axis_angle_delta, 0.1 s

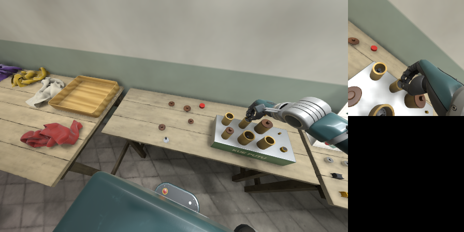R 539 -203 165, 4 5 -100, 98 21 5, 2, tips 14 39 124, 24 58 126, 6 53 125, -10 43 56, -22 42 51. Base. Camera 120 22 619, 53 21 -82, 36 -93 0

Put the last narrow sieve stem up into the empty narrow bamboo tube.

position: -0.2 -0.1 -0.8; rotation: 0.21 -0.98 -0.03 2.8; gripper: 0.3; thumb: 0.0 -0.1 0.0; index: 0.0 0.2 0.0; middle: 0.0 0.1 -0.1; ring: 0.0 0.0 0.0; little: 0.1 0.0 0.0
base: 0.0 0.0 0.0
